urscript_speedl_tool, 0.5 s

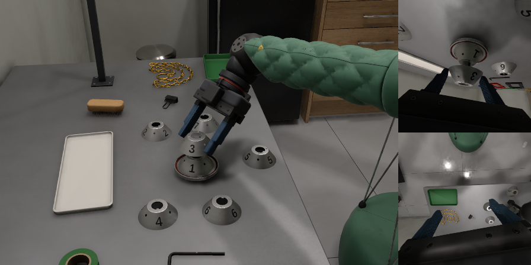R 154 241 1078, 0 100 0, 27 0 -96, 110. L -9 480 717, -54 71 -45, 64 0 -77, 73. Camera 556, -1 54 84, 100 1 0

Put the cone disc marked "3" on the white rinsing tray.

speedl(in_tool([0.001, -0.001, 0.000, 0.00, 0.00, 0.00]), a=5) # right
rq_move(0) # right
speedl(in_tool([-0.129, -0.071, 0.040, 0.09, 0.00, 0.07]), a=5) # left
rq_move(95) # left
